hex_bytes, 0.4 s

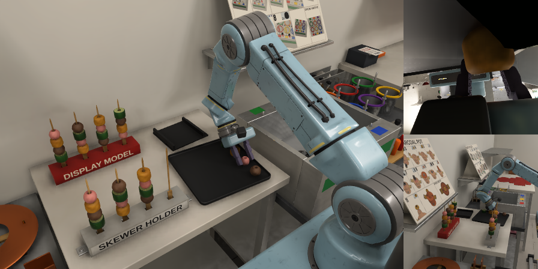R 123 647 788, 37 76 -53, 82 0 57, 35. Base. Camera 669, 0 57 82, 100 0 0

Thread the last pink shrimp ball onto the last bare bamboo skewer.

801802805800800800ADF800800800
